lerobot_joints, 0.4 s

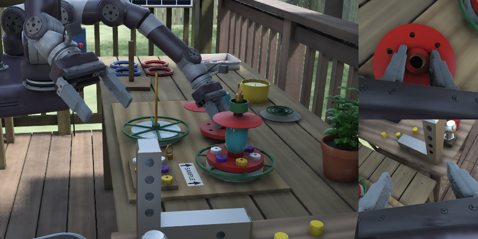R joints 101 -9 32 127 -57 -35 -148, 96 -591 260, 35 -76 -55, -92 -40 -3, 94. L joints -37 78 -7 56 60 25 98, 557 -291 61, 25 -64 -72, -93 -36 0, 40. Torso joints 640. Camera -167 -1448 557, 42 84 -34, 90 -43 2
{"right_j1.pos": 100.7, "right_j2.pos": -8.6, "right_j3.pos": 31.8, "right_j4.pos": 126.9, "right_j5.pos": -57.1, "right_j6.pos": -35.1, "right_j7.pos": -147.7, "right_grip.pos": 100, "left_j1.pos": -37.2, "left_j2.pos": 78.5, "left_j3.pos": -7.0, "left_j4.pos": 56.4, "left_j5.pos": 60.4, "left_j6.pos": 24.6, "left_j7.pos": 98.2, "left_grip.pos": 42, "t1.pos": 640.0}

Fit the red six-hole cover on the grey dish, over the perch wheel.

{"right_j1.pos": 100.7, "right_j2.pos": -8.7, "right_j3.pos": 31.9, "right_j4.pos": 126.9, "right_j5.pos": -57.1, "right_j6.pos": -35.2, "right_j7.pos": -147.7, "right_grip.pos": 100, "left_j1.pos": -38.9, "left_j2.pos": 59.7, "left_j3.pos": -4.9, "left_j4.pos": 74.1, "left_j5.pos": 61.8, "left_j6.pos": 21.5, "left_j7.pos": 99.3, "left_grip.pos": 29, "t1.pos": 640.2}
